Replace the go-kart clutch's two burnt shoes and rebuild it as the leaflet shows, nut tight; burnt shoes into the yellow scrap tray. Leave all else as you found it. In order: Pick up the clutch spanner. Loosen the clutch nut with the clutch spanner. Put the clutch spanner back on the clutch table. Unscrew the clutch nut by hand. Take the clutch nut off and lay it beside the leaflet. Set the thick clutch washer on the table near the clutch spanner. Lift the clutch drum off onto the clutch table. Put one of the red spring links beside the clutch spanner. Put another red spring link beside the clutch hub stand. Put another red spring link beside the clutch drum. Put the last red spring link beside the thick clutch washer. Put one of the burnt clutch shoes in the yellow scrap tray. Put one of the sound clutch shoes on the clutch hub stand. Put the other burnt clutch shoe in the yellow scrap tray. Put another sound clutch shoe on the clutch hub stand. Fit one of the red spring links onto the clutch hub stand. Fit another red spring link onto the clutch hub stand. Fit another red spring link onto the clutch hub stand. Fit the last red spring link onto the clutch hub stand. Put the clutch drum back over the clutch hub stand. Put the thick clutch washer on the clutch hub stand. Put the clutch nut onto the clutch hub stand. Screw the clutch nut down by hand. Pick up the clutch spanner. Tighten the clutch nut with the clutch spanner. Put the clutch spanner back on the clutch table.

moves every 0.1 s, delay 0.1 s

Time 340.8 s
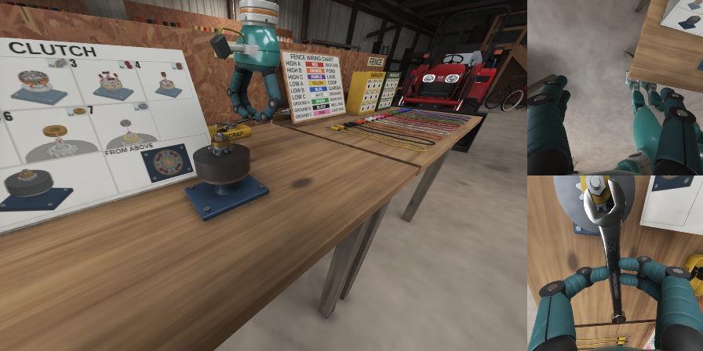C530 R495520344491599510429487569011t500484630i512512631m488513631e570435331 L379445223500600501570499571126t500575645i512426647m488426647e404422161 E454530

R501509500
R500506500
R500502500
hold
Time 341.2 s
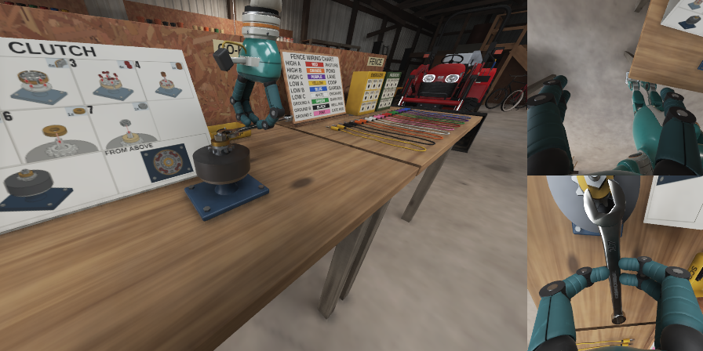C530 R496523344491599510429487570011t500484630i512512631m488513631e569436331 L379445223500600501570499571126t500575645i512426647m488426647e404422161 E454530

hold
R499499499
R498499497
R497499495500500499500
R497499495
R496499494
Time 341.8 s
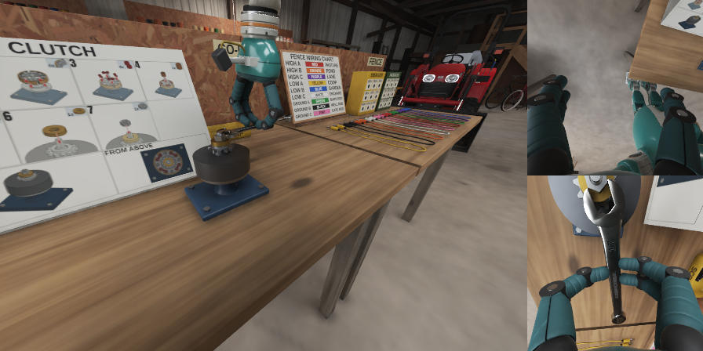C530 R495523343492599510429487570011t500484630i512512631m488513631e568435331 L379445223500600501570500571126t500575645i512426647m488426647e404422161 E454530

R500500500
hold
R499499500
hold
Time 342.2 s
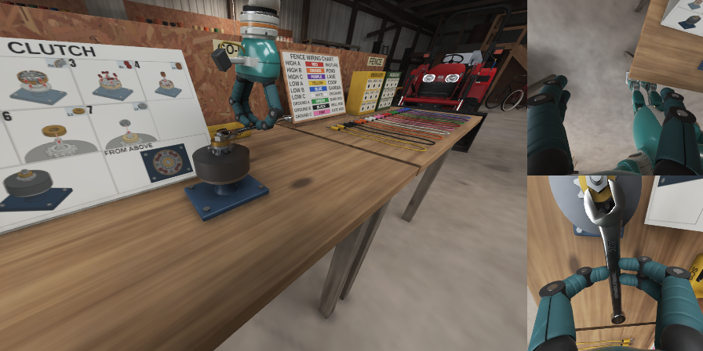C530 R495523343492599510429487570011t500484630i512512631m488513631e569436331 L379445223500600501570499571126t500575645i512426647m488426647e404422161 E454530

hold
hold
hold
R500499499
R500499498499501501500
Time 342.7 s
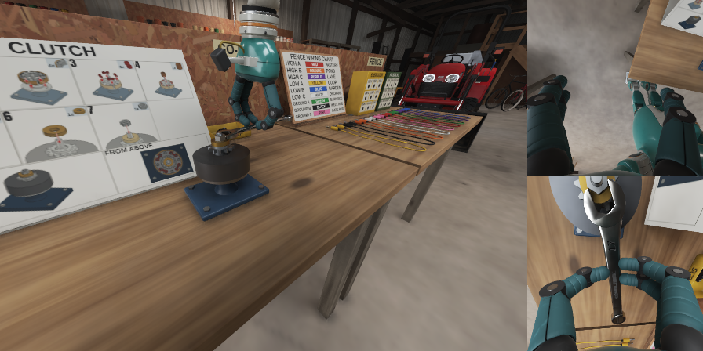C530 R495523343492599510429487569011t500484630i512512631m488513631e569435331 L379445223500600501570499571126t500575645i512426647m488426647e404422161 E454530

R499499498
R498499498
R497499499
R496499499
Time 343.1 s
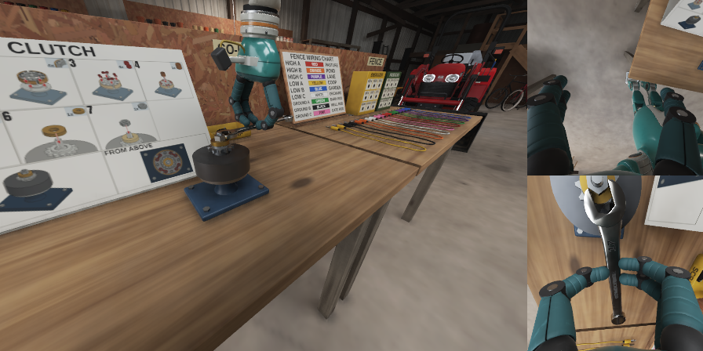C530 R495523342492599509430487570011t500484630i512512631m488513631e569436331 L379445223500600501570500571126t500575645i512426647m488426647e404422161 E454530

R496499498
R496499497
R497499495
R500499499500500500500
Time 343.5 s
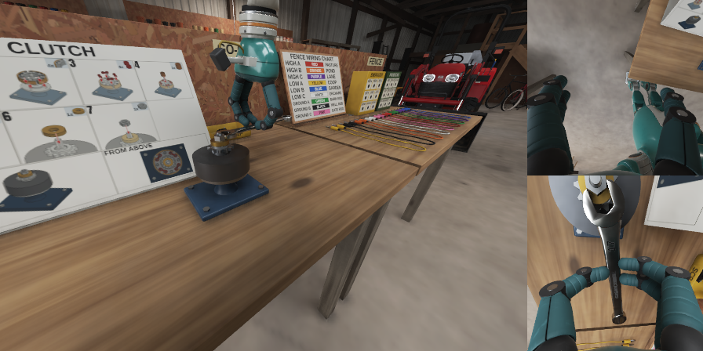C530 R495523343492599509430487570011t500484630i512512631m488513631e568436331 L379445223500600501570500571126t500575645i512426647m488426647e404422161 E454530

R499499500
hold
hold
hold
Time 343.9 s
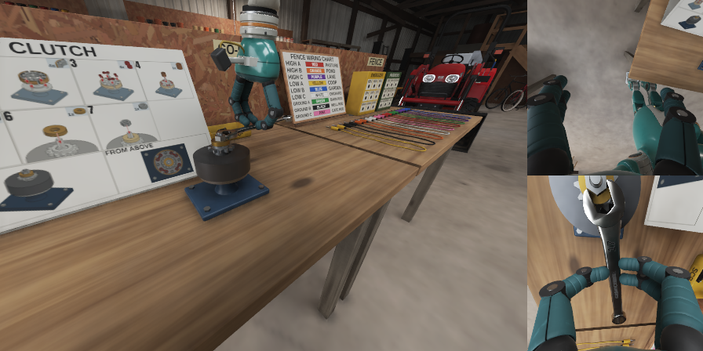C530 R495523343492599509430488570011t500484630i512512631m488513631e569436331 L379445223500600501570499571126t500575645i512426647m488426647e404422161 E454530

hold
R499499499
R500498498501501500500
R501498497
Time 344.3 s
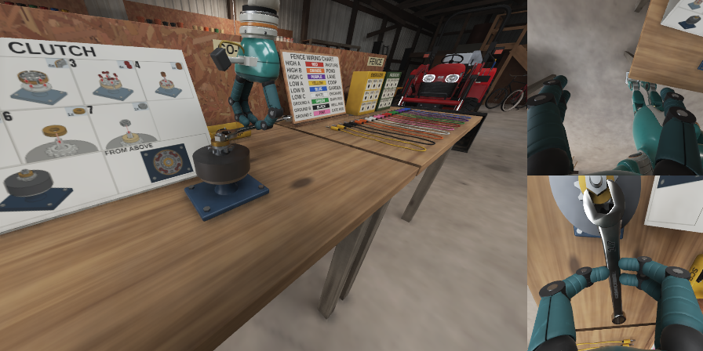C530 R495523343492599510430487570011t500484630i512512631m488513631e569436331 L379445223500600501570500571126t500575645i512426647m488426647e404422161 E454530

R500499497
R498500498
R496499499
R495499499
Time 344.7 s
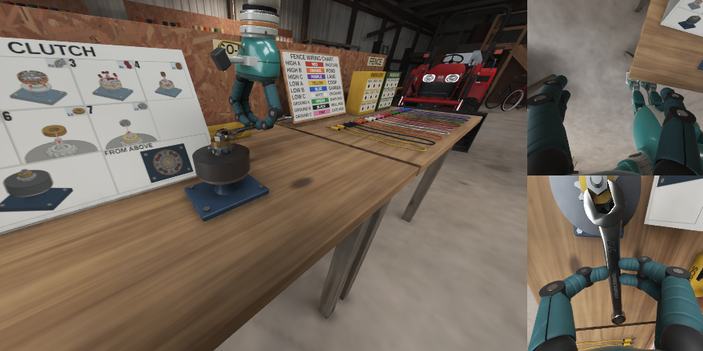C530 R495523342492599510430487570011t500484630i512512631m488513631e568436331 L379445223500600501570500571126t500575645i512426647m488426647e404422161 E454530

R495499498
R496499496
R497499495
R499499500500500500500
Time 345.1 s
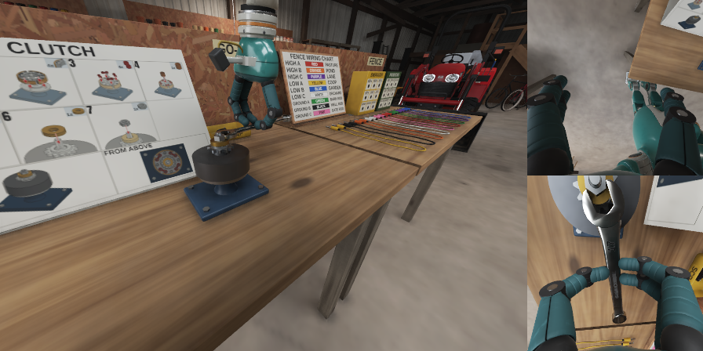C530 R495523342492599510430487570011t500484630i512512631m488513631e568436331 L379445223500600501570500571126t500575645i512426647m488426647e404422161 E454530

hold
hold
hold
hold
